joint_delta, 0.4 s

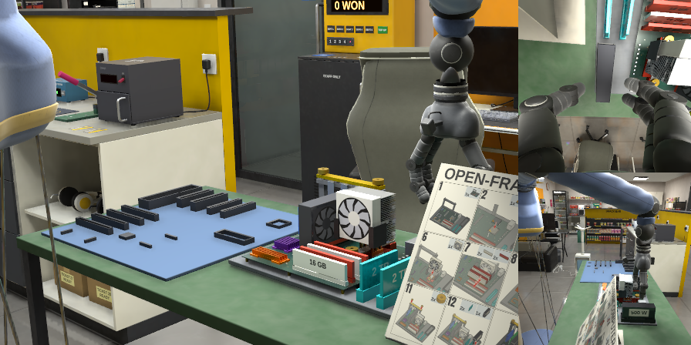R joints 90 92 -108 100 -72 -3 34, 495 -776 174, 1 0 -100, 45 89 1, 65, tips 0 -45 177, 15 43 178, -15 43 178. Torso joints 925. Base. Camera -962 -948 577, 91 34 -24, 34 -94 -4

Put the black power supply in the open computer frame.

R578516532519385513507515t500493500i500507500m500507500 B500500500
